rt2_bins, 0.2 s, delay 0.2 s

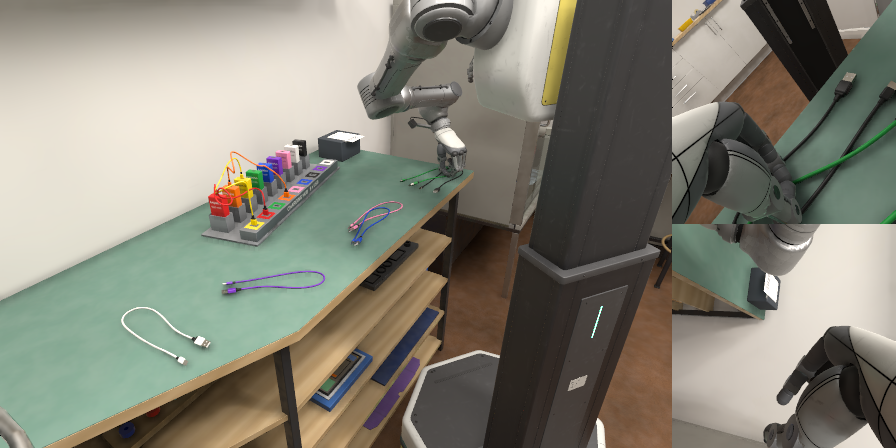R 672 -282 1077, 75 -18 -64, 23 97 0, 11, tips 15 31 134, 17 70 135, 7 47 80, -11 43 71. L 487 -73 824, -1 0 -100, 98 22 -1, 0, tips 19 -45 123, 19 -58 124, 7 -47 80, -11 -44 72. Base. Camera -636 680 1373, 84 -27 -48, -33 -94 -4

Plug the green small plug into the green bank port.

0 128 128 128 128 128 128 229 128 128 128 128 128 128 128 128 128 128 128 128 128 128 144 128 128 128 255 129 120 123 129 135 123 128 128 126 128 128 126 128 128 128
